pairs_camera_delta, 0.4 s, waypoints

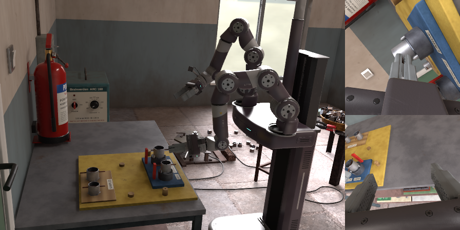R 41 -95 1902, -78 58 -22, -37 -16 91, 94. L -5 151 1624, -99 14 0, 13 90 -42, 4. Base. Camera 760, 5 -94 -33

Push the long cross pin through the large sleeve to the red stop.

R: position x=+0 y=+0 z=-1 rotation rx=+0.2 ry=-0.4 rz=-0.1 | L: position x=-8 y=+0 z=-2 rotation rx=+0.4 ry=+0.1 rz=-0.3 grip=-4 | base forward=+0 left=+0 turn_left=+0.0
